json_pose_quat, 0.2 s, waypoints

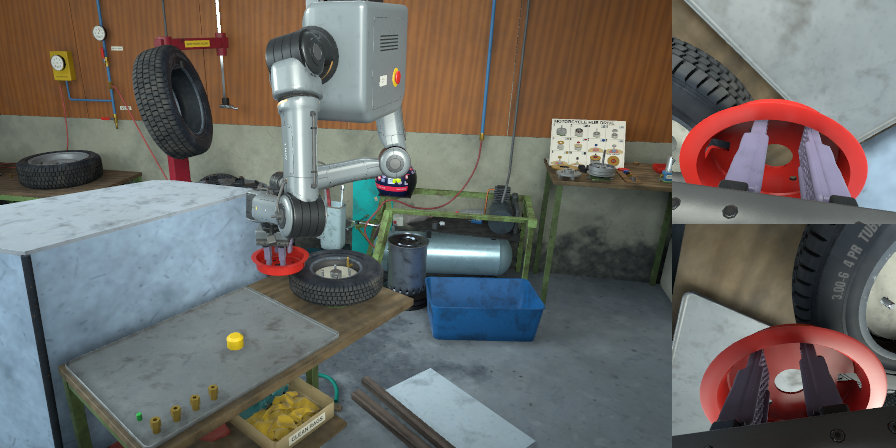R 260 -39 174, -5 15 -99, -95 -32 0, 30. L 227 64 175, 5 -15 -99, 95 31 0, 30. Base. Camera -532 1297 837, 39 -85 -35, -91 -41 -1
{"right": {"position": [0.260, -0.039, 0.174], "rotation": [0.048, -0.810, 0.581, 0.063], "gripper": 0.030}, "left": {"position": [0.227, 0.064, 0.175], "rotation": [0.066, 0.586, 0.806, -0.046], "gripper": 0.030}, "base": [0.000, 0.000, 0.000]}

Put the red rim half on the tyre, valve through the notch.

{"right": {"position": [0.249, -0.057, 0.176], "rotation": [0.041, -0.851, 0.520, 0.063]}, "left": {"position": [0.194, 0.047, 0.176], "rotation": [0.066, 0.521, 0.850, -0.038]}}
